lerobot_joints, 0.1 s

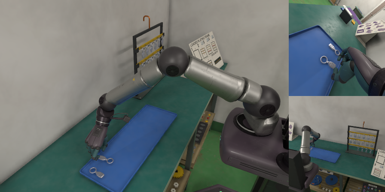R joints -24 65 -15 66 -116 -57 61, 608 274 807, 6 1 -100, -11 99 0, 15, tips 17 26 107, 17 68 108, 7 44 74, -10 40 66, -21 39 60. Torso joints 675. Base. Camera 148 719 1496, 40 -74 -54, -89 -46 -1
{"j1.pos": -24.2, "j2.pos": 65.1, "j3.pos": -15.2, "j4.pos": 66.2, "j5.pos": -116.1, "j6.pos": -57.1, "j7.pos": 60.6, "grip.pos": 16, "thumb_x.pos": 16.9, "thumb_y.pos": 25.6, "thumb_z.pos": 106.6, "index_x.pos": 17.2, "index_y.pos": 67.9, "index_z.pos": 107.7, "middle_x.pos": 6.6, "middle_y.pos": 43.7, "middle_z.pos": 73.9, "ring_x.pos": -9.8, "ring_y.pos": 40.3, "ring_z.pos": 66.0, "little_x.pos": -21.4, "little_y.pos": 39.4, "little_z.pos": 59.7, "t1.pos": 674.7, "forward.pos": 0.0, "left.pos": 0.0, "turn_left.pos": 0.0}

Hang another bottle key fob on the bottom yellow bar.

{"j1.pos": -24.0, "j2.pos": 66.0, "j3.pos": -15.0, "j4.pos": 65.8, "j5.pos": -115.8, "j6.pos": -56.8, "j7.pos": 60.3, "grip.pos": 16, "thumb_x.pos": 16.8, "thumb_y.pos": 25.5, "thumb_z.pos": 106.6, "index_x.pos": 17.2, "index_y.pos": 68.0, "index_z.pos": 107.7, "middle_x.pos": 6.6, "middle_y.pos": 43.7, "middle_z.pos": 74.0, "ring_x.pos": -9.9, "ring_y.pos": 40.4, "ring_z.pos": 65.8, "little_x.pos": -21.2, "little_y.pos": 39.4, "little_z.pos": 59.7, "t1.pos": 674.6, "forward.pos": -0.2, "left.pos": 0.2, "turn_left.pos": 0.0}
